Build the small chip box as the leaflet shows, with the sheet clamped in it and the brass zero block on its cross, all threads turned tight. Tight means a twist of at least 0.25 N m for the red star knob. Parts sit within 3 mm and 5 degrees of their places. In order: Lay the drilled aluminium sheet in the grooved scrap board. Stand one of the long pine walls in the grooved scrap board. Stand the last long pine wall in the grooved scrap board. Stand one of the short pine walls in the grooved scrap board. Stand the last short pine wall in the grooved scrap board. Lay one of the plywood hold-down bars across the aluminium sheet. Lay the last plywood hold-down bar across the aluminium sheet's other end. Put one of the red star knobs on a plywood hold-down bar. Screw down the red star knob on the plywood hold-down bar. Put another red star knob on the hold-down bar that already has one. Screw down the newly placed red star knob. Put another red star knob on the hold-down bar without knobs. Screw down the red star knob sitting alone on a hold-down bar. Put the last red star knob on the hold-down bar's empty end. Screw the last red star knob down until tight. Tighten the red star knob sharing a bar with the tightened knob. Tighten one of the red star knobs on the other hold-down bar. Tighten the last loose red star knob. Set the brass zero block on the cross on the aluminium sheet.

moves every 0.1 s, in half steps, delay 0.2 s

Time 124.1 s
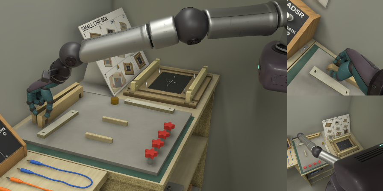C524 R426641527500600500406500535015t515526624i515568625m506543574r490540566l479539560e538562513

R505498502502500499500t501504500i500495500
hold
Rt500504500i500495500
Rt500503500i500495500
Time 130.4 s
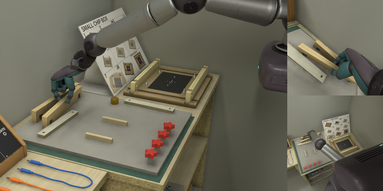C524 R439642556500600501404500527007t515531624i515563625m506544574r490540566l479539559e537544524

Rt501508497i502491497m500500497r500500497l500500498
Rt501511496i502486496l501500497
R504494500i502488496m500500497r500500497
R504476500t501512497i502488496m500500497r500500497l501501497
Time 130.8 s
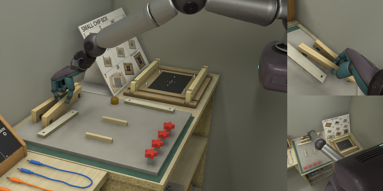C524 R439642556500600501404500527005t515533624i516562625m506544573r490540565l479539559e537544524

R506452500m500500497r500500497
R519420499499504498500m500500497r500500497l500500498
R542402498499512498500t501512496m500500497r500500497l500500498
R587418506499526496500
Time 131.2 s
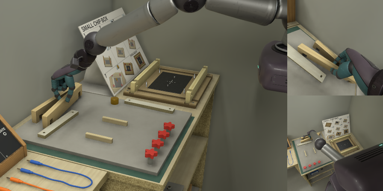C524 R439640556500600500404500527004t515533624i516561625m506544569r490540561l479540555e537542524

R626452518496538495500i501488496m500500497r500501498l500501498e544410433
R650482541495546493500e543426440
R655494565495550493500m500500497r500501498l500501498e537440457
R652496588496552491500e529452480
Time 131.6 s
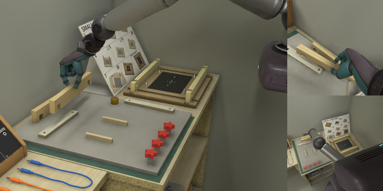C524 R450627556501600499407501538004t515533624i516561625m506544566r491540558l479540553e543527516

R644498601494554491500e520464496
R638498613494552491500m500501499r499501499l500501499e511474511
R632500619495552493500
R628500625495552493500
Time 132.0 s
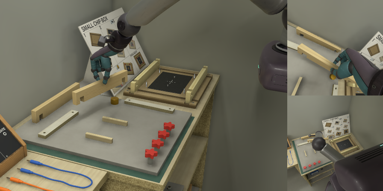C524 R474627568505600496422506562004t515533624i516561625m507544563r491541557l479541551e548517512

R624498627493552494500r500502500
R620498631494552496500
R618498633494552496500e486506557
R615500635492552497500e483516565
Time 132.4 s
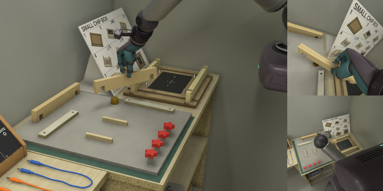C524 R495627587506599491443511582005t515533624i515561625m507545563r490542556l478542551e549514517

R614498637492550497500e482522572
R610498639492550497500
R608498640492550497500
R606498640493552499500
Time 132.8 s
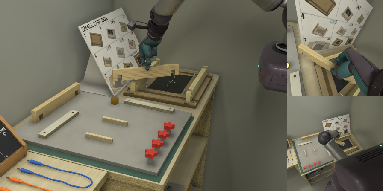C524 R513627608504599485470516594005t515533624i515561625m507545563r490543556l478542551e547515528

R606498640493552499500
R605498643494550500500e493548606
R603498642494550500500
R595500634494548500500
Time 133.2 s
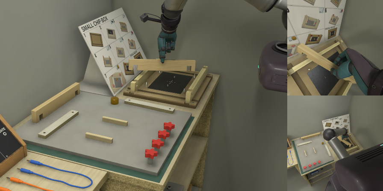C524 R530627631500598480498520598005t515533624i515561625m507545563r490543556l478542551e544520543

R588502622494544500500
R568508593496534501500
R550514564496524501500
R527512534
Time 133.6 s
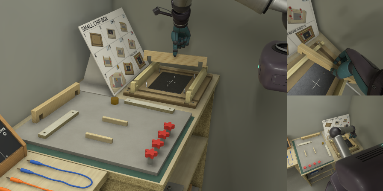C524 R545627653494597477524524594005t515533624i515561625m507545563r490543556l478542551e545528560

hold
hold
R502500499
hold
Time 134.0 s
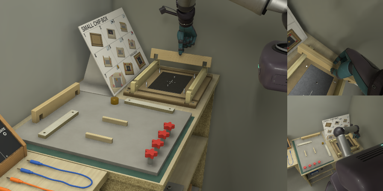C524 R551629662491597476534526591005t515533624i515561625m507545563r490543556l478542551e547532569

hold
hold
hold
R499498496
hold
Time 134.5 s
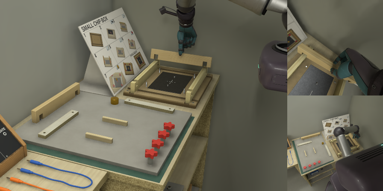C524 R551629662491597476534526591005t515533624i515561625m507545563r490543556l478542551e547532569

hold
hold
hold
hold
hold
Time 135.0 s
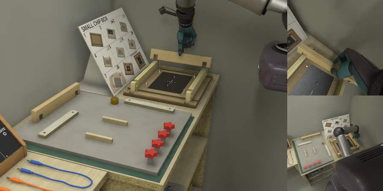C524 R551629661491597476534526591005t515533624i515561625m507545563r490543556l478542551e546532569

hold
R504500500
R505504502499502503500
R506508504
R505510502
R504512500
R502512499
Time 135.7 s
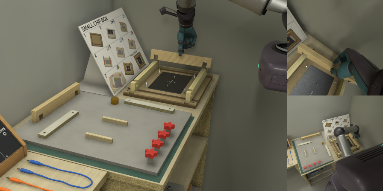C524 R551630662490596475534527590005t515533624i515561625m507545563r490543556l478542551e547532569

R502512499
R502512499
R502514499e496514501
R502514499e496514501
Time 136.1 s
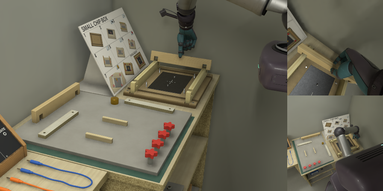C524 R551633662490596475534527590005t515533624i515561625m507545563r490543556l478542551e547533570

R501514497e496514501
R501512497e497514503
R502512499
R503508501
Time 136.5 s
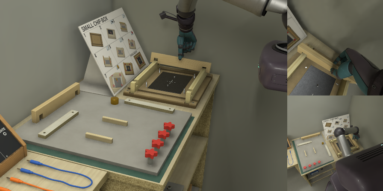C524 R551635662490596475534527590005t515533624i515561625m507545563r490543556l478542551e546535571

R503506503502500499500
R504502505506500498500
R503500501514500497500
R501498497521500494500
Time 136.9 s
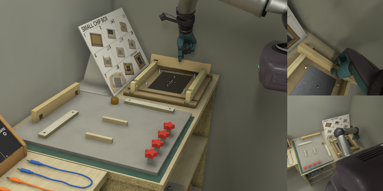C524 R551637662490596476534526590005t515533624i515561625m507545563r490543556l478542551e546537571

R499500492527500491500
R498500490528500489500
R497504488526500490500
R498506490522500491500
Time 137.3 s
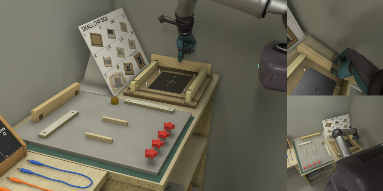C524 R551637663494599487535515593005t515533624i515561625m507545563r490543556l478542551e544539566

R499510492516500496500
R502512495
R501512497504500499500
R501512497
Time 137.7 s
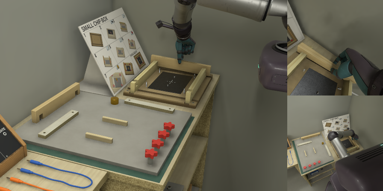C524 R551638662499600498535502594005t515533624i515561625m507545563r490543556l478542551e540544558

R499512498
R502496499
hold
hold
